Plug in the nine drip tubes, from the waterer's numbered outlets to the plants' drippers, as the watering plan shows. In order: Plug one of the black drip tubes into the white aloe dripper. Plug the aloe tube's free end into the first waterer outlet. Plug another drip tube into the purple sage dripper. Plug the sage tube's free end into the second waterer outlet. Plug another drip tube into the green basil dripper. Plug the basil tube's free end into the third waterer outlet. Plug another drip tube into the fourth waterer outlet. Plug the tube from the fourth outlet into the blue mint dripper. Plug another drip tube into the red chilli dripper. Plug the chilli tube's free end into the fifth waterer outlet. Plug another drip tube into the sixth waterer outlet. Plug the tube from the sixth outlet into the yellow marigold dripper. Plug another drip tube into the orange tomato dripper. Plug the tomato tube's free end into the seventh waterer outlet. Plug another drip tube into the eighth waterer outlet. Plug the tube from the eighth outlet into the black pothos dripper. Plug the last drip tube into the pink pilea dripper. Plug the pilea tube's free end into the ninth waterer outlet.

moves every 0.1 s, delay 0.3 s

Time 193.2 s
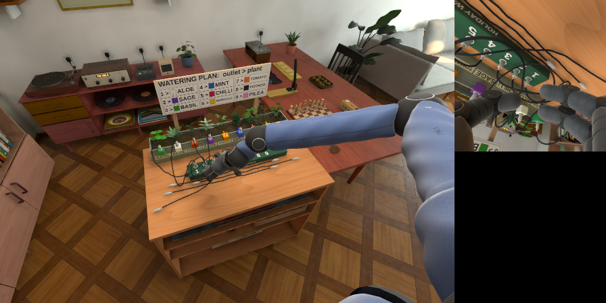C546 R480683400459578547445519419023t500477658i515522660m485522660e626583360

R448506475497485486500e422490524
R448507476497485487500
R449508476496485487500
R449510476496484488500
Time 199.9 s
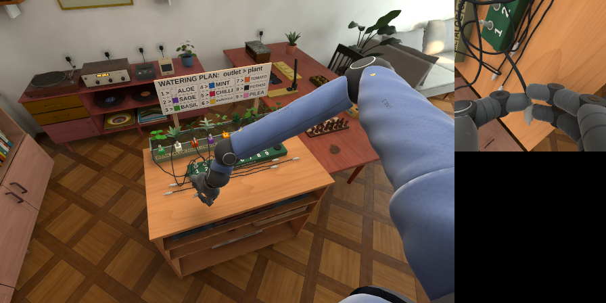C547 R473695375464587534566550444000t500486658i515504659m485513660e593566376

R552494510511492503500e575505455
R552494512512493503500e571505452
R552492514512493503500e565503450
R551491516512492503500e558500450
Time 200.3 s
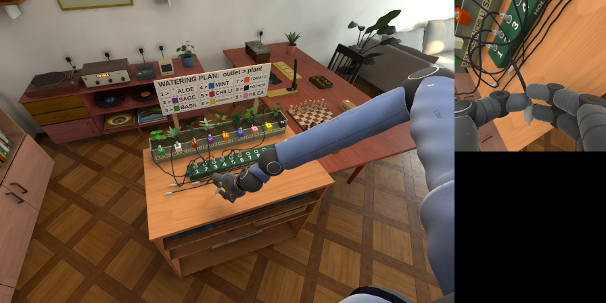C546 R495693379456579543569561460000t500486658i515504660m485513660e625567363

R550491519513492502500
R548490522513493502500e549508446
R546491524513494501500e548516441
R546490526513494500500e541518442
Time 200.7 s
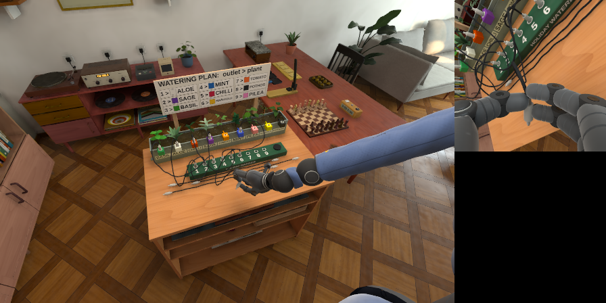C546 R517689387448569551570568479000t500486658i515504660m485513660e652567344

R545488528513494500500e530507455
R543488531513494500500
R540488534513494500500t500514492i500489493
R537487537513494499500t500511494i500492495m500490495
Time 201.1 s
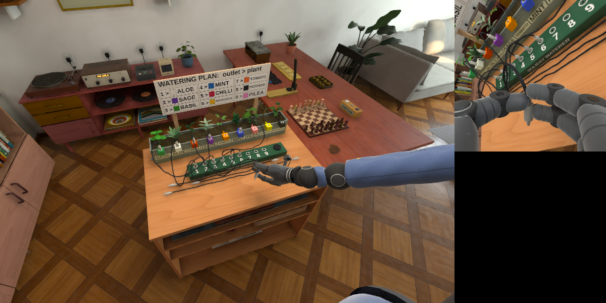C546 R538685398443559558571571498000t500486658i515504660m485513660e671572321

R536486538513495498500t500507497i500495497m500492497
R534486540513495498500
R533487542513496498500e499499502
R530488544513496498500m500492496e495500509
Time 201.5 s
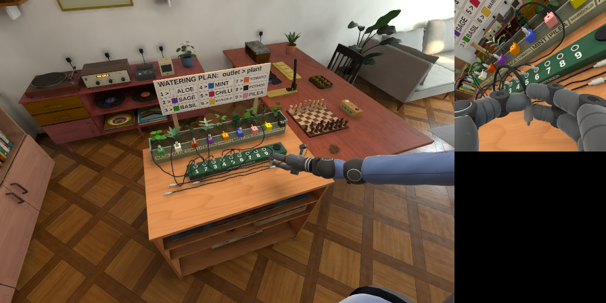C546 R555680414438548562571568518000t500486658i515504660m485513660e678570311

R526489546513496497500e492503513
R521490548513497496500e488507518
R516491550514497496500e484511523
R509494551514497496500t500509495i500493495m500491495e479513529
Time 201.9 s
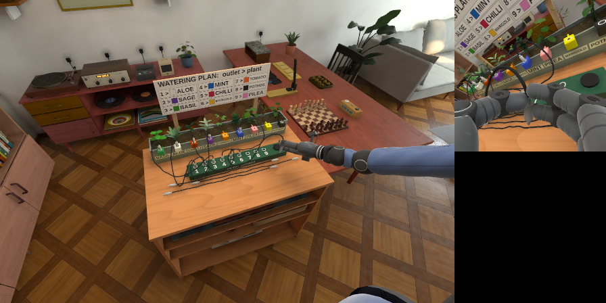C546 R569675433435538566571561535000t500486659i515504660m485513661e677569311

R502495553513497496500i500494496m500491496
R493497553513498496500t500510494i500492495m500490495e467517539
R487500553513498495500t500511493i500491494m500489494e462520541
R483502552513498495500t500513492i500490493m500488493e458525541
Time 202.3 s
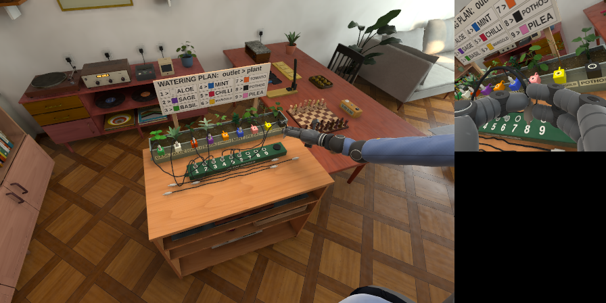C546 R575672454433528568572548550000t500486659i515504660m485513661e671572320

R482505550513499495500t500514492i500489493m500487493
R482510543513499495500t500515490i500488492m500485492
R483513535513500495500
R486516523513500494500
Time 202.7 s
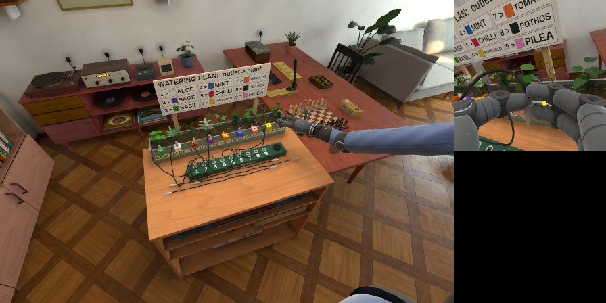C547 R570672477431520570572533561000t500486658i515504660m485513660e657579336

R488516514513500494500
R492513507510500496500
R494508502506501498500
R497503500503501499500t500513493i500490494m500488494
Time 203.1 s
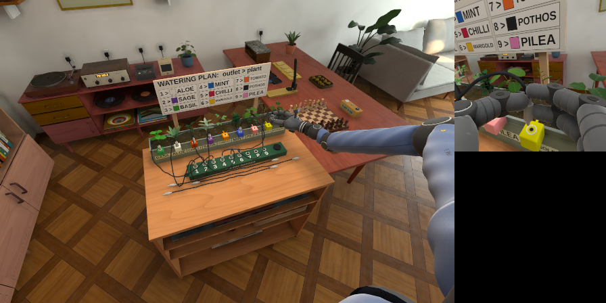C547 R564679491431512571572515568000t500486658i515504660m485512660e640592346

R497499499t500509495i500493496m500491496
Rt500507496i500494496m500492496
Ri500494496m500492496
hold
